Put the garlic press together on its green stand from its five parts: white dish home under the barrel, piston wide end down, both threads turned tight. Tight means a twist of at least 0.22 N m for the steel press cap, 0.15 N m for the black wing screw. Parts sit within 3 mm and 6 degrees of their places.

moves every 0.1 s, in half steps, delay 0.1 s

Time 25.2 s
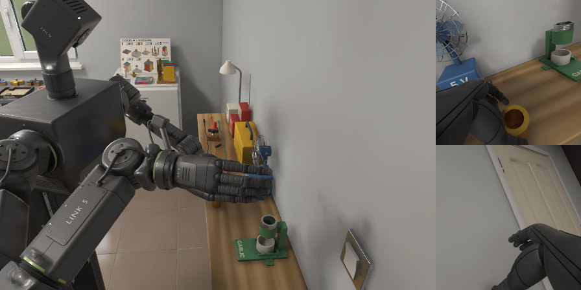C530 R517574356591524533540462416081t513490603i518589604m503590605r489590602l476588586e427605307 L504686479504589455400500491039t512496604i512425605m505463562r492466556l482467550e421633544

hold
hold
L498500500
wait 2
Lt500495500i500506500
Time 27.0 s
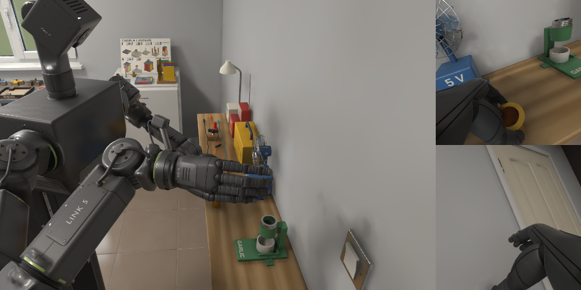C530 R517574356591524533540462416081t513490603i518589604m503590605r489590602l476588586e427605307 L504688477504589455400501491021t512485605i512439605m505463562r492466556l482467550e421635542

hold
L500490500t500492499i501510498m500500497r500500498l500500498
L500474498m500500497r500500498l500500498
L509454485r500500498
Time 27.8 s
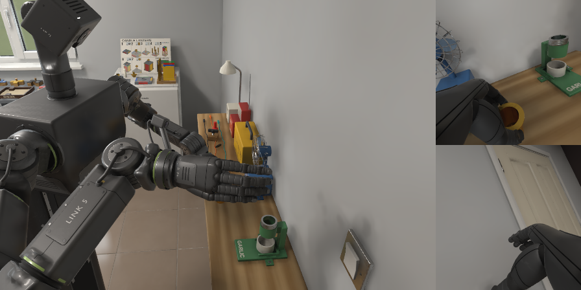C530 R517574356591524533540462416081t513490603i518589604m503590605r489590602l476588586e427605307 L508679472504589455400500491020t512484604i513441605m505463556r492466551l482467546e427636542

L569416406t502491499m500500498r500499498l500499498
L568418404498500500500e627540422
L570418404e638512426
L570418402t501491499m500499499r500499499e646484432
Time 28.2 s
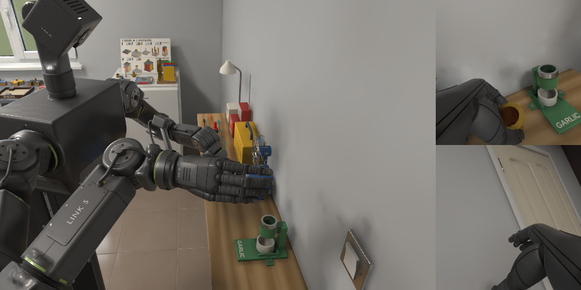C530 R517574356591525532540462416081t513490603i518589604m503590605r489590602l476588586e427605307 L521664455504589455400500491019t513484604i513441605m505463554r492466548l482465543e447645532

L572420403e646460434
L574428401e637448430
L578438400e627440424
L569466408r499499499e603442433
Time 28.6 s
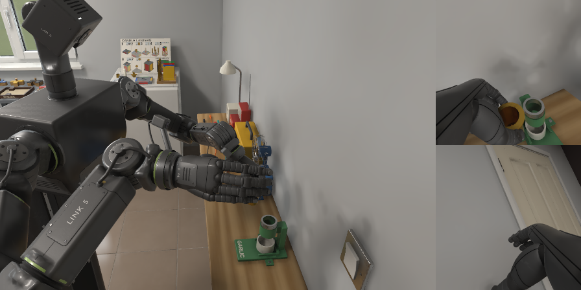C530 R517574355591525532540462416081t513490603i518589604m503590605r489590602l476588586e427605307 L532653440504589455400500491020t513484604i513441605m505462553r492465548l482465543e471640520

L556506428500498498500e568454452
L534528456e539468474
L515526480
L505512495
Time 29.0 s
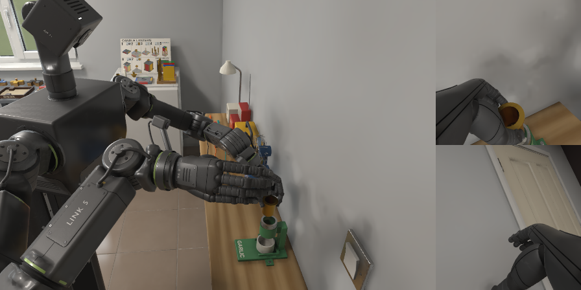C530 R517574355591524533540462416081t513490603i518589604m503590605r489590602l476588586e427605307 L543652426504589455400500491020t513484604i513441605m505462553r491464547l482465543e485632511

hold
hold
hold
L499504502498500499500
L499510502495500497500
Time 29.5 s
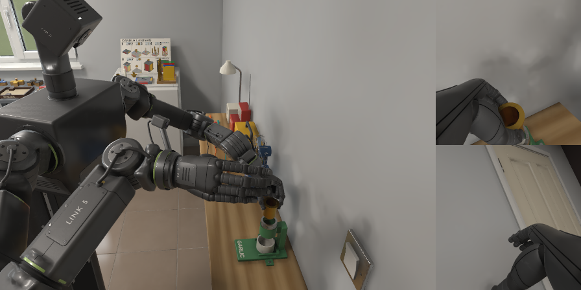C530 R517574355591524533540462416081t513490603i518589604m503590605r489590602l476588586e427605307 L543653425505589455400500490020t513484604i513441605m505462553r491464547l482465543e485632510

L497516503495500495500
L497518503
L496520501
L498524500
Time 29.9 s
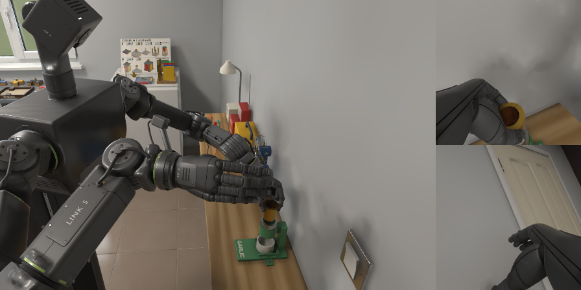C530 R517574355591524533540462416081t513490603i518589604m503590605r489590602l476588586e427605307 L543655425506588452400502490020t513484604i513441605m505462553r491464547l482465543e484633511

L498534500
L498542500
L498538500
L496524501
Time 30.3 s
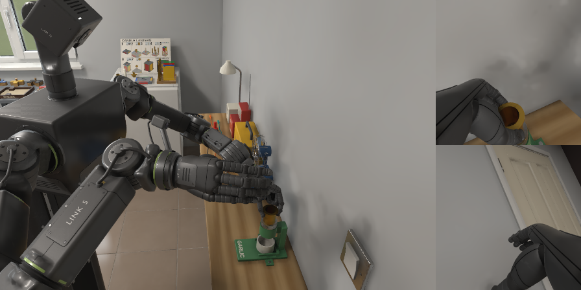C530 R517574355591524533540462416081t513490603i518589604m503590605r489590602l476588586e427605307 L544661425506588452400502490020t513484604i513441605m505462553r491464547l482465543e482635511

L499510502
hold
Lt499491499
hold
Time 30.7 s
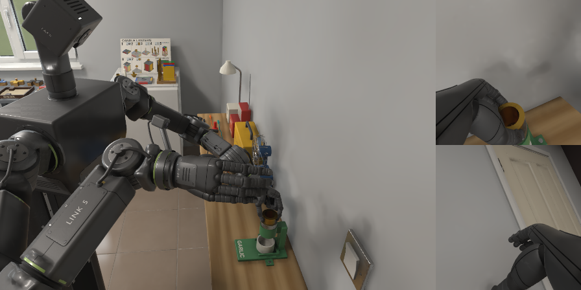C530 R517574355591524533540462416081t513490603i518589604m503590605r489590602l476588586e427605307 L543664425506588452400502490020t513484604i513441605m505462553r491464547l482465543e481636511

hold
Lt501495499i501504499
L498498500500498500500t501500500i500501500
Lt501501500i500499500
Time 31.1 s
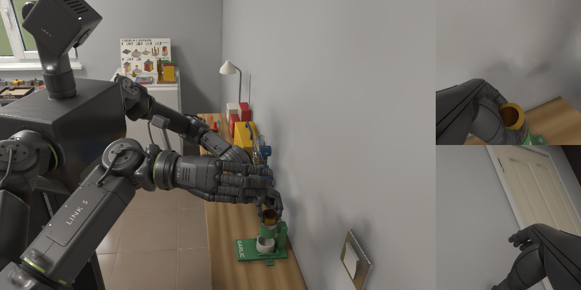C530 R517574355591524533540462416081t513490603i518589604m503590605r489590602l476588586e427605307 L544664425506588452400502490020t511484604i513441605m505462553r491464547l482465543e481636511

Lt501502500i500499500
Lt501502500i500498500
L499496502t501503500i500498500
L497476505500502500500t500506500i500492500m500501503r500500501l500501502
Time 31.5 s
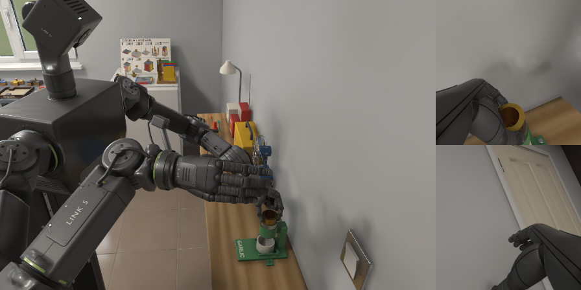C530 R517574355591524533540462416081t513490603i518589604m503590605r489590602l476588586e427605307 L544664425507588452401502490024t512487604i513438605m505462553r491464547l482465543e481637511

L495452514t500506500i500491500m500500505r500502505l501502503
L487430536t500505500i500492500m500500505r500501504l500502504
L477420562t500501500i500498500m500500505l500501502e495456561
L463426590t500498500i500501500m500501504r500502503l500500501e477446588
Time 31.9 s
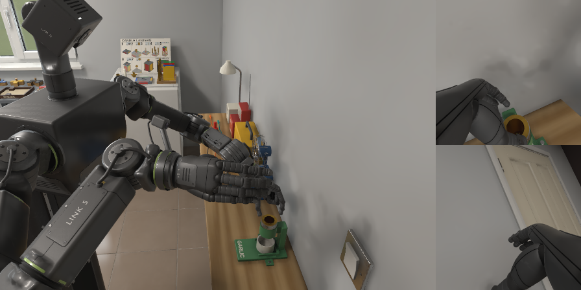C530 R517574355591524533540462416081t513490603i518589604m503590605r489590602l476588586e427605307 L543658427506588452401502490034t512493605i512429605m505462557r491466551l482467546e482634513

L454440611m500501504r500502503l501500501e457438606
L449454622500498500500e437432617
L448464629l500500501
L447472631500496500500r500499501l500500501
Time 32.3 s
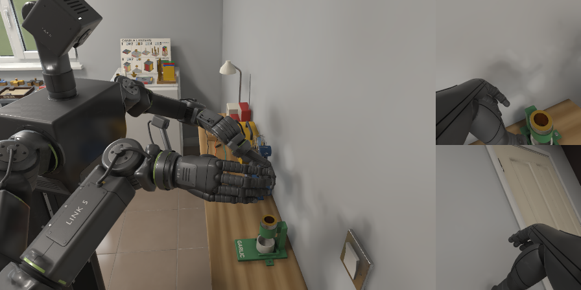C530 R517574355591524533540462416081t513490603i518589604m503590605r489590602l476588586e426605307 L538648441507588452401502490032t513492605i512430605m505464562r491467553l482467547e476624530

L447478633500494502500l500500501
L447482633500492502500l501500501
L447484631500492502500r500499501l501500501
L447486631500490502500l500500502
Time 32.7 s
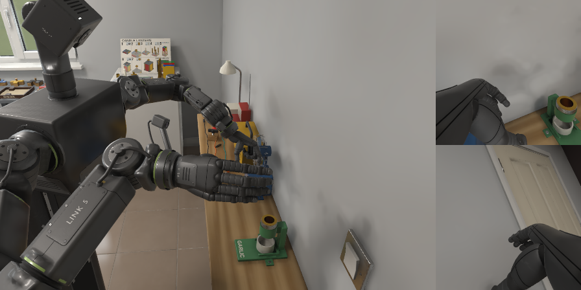C530 R517574356591524533540462416081t513490603i518589604m503590605r489590602l476588586e427605307 L528643467509587452401503486032t513491605i512430605m505464562r491467555l482467548e460604548

L447490631500488502500e404314512
L449492633500486502500l500500501
L450494635500484502500
L452498636500482502500
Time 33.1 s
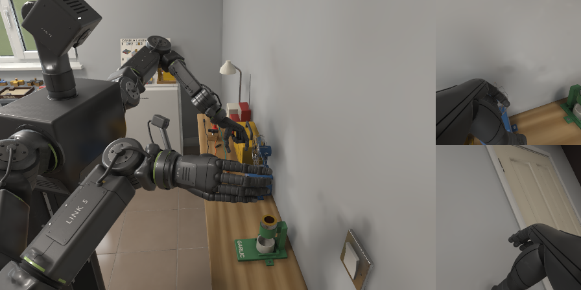C530 R517574356591524533540462416081t513490603i518589604m503590605r489590602l476588586e427605307 L520641489512587453402502480032t513491605i512430605m505464562r491466556l482467550e443572553

L452502636502480501500
L454504636502476500500
L454506636502474500500
L456508635502472501500
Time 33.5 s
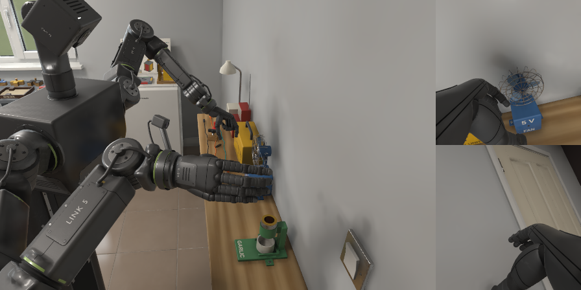C530 R517574356591524533540462416081t513490603i518589604m503590605r489590602l476588586e427605307 L513641512517588455405502468032t513491605i512430605m505464562r491466556l482467550e427561551

L458512635502470501500
L460514634502466501500
L462516634500464502500
L464516633500462502500
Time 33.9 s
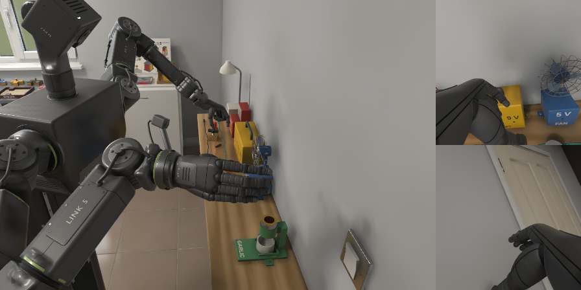C530 R517574356591524533540462416081t513490603i518589604m503590605r489590602l476588586e427605307 L506643536524588459412502452032t513491605i512430605m505464562r491466556l482467550e417559549

L464518635502460501500
L466520633502456501500
L468522632502454501500
L469524628502452501500
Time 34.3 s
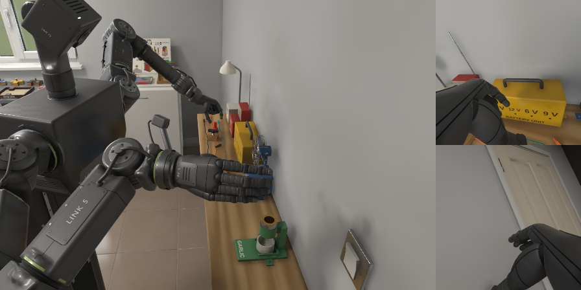C530 R517574356591525533540462416081t513490603i518589604m503590605r489590602l476588586e427605307 L501646559532588465425501434032t513491605i512430605m505464562r491466556l482467550e412561549

L472524625502452501500
L474526618500450502500
L477524611501450504500e522524513
L479524604501450504500e526526514
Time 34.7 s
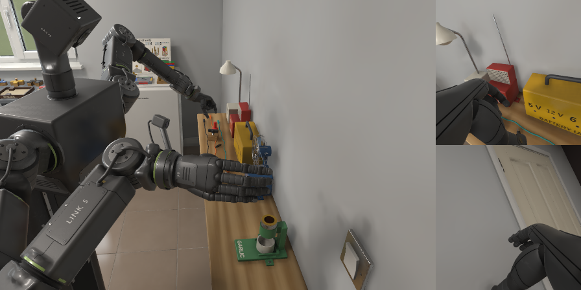C530 R517574356591525533540462416081t513490603i518589604m503590605r489590602l476588586e427605307 L496651581540588475447501415032t513491605i512430605m505464562r491466556l482467550e411566551

L483524601503450503500e531530515
L485526597502450501500e533532514
L485526595502450501500
L488526590500450502500
